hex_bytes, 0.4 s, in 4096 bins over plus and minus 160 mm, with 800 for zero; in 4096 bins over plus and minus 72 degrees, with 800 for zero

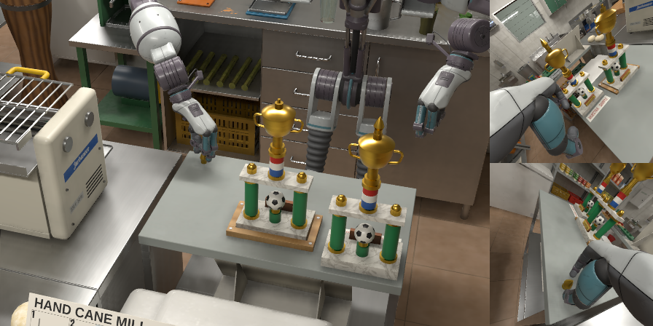R -119 1235 1770, -1 100 0, 63 1 -77, 18, tips 21 31 153, 23 85 155, 9 54 93. L 462 988 1511, 0 100 0, 58 0 81, 28, tips 24 -24 134, 25 -92 135, 9 -54 93. Base. Camera 1273, 0 58 81, 100 0 0

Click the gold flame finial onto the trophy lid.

7FB7FE837800800800D8B8008008007FC7EB801800800800800800800800800800C31800800800800800800800800800800800800
